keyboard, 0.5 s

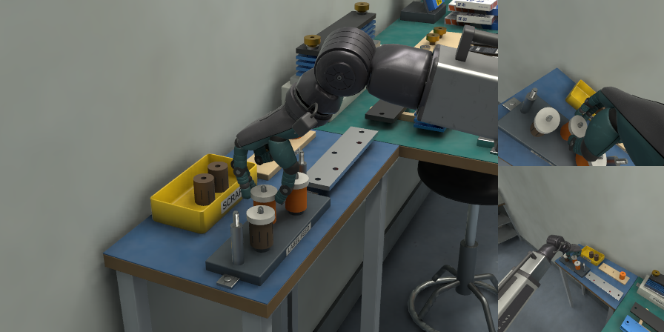R 3 502 908, 0 100 0, -88 0 48, 33, tips 15 22 122, 24 70 123, 6 71 123, -7 29 65, -17 31 57. Base. Camera 575, -2 45 89, 100 4 0

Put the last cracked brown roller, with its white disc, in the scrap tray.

> a1 r19 s1 z15 thumb 0 -7 0 index 0 8 0 middle 0 9 0 ring -1 1 5 little -1 0 5
